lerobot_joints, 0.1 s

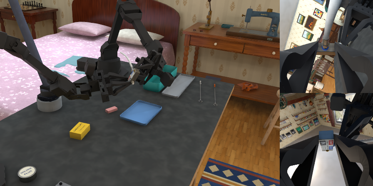R joints 72 26 112 -136 67 163, 350 2 982, 84 52 15, -54 82 20, 24. L joints 33 26 103 110 79 -19, 367 44 1008, -21 -97 14, -41 -4 -91, 26. Camera 676 -846 1373, -28 86 -43, 94 33 4
{"right_j1.pos": 72.1, "right_j2.pos": 25.7, "right_j3.pos": 112.0, "right_j4.pos": -135.6, "right_j5.pos": 67.0, "right_j6.pos": 163.3, "right_grip.pos": 36, "left_j1.pos": 33.2, "left_j2.pos": 26.3, "left_j3.pos": 103.2, "left_j4.pos": 109.8, "left_j5.pos": 79.3, "left_j6.pos": -19.5, "left_grip.pos": 40}

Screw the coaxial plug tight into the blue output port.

{"right_j1.pos": 72.1, "right_j2.pos": 25.7, "right_j3.pos": 112.0, "right_j4.pos": -135.6, "right_j5.pos": 67.0, "right_j6.pos": 163.3, "right_grip.pos": 21, "left_j1.pos": 35.1, "left_j2.pos": 28.3, "left_j3.pos": 106.7, "left_j4.pos": 120.4, "left_j5.pos": 83.4, "left_j6.pos": -18.6, "left_grip.pos": 40}
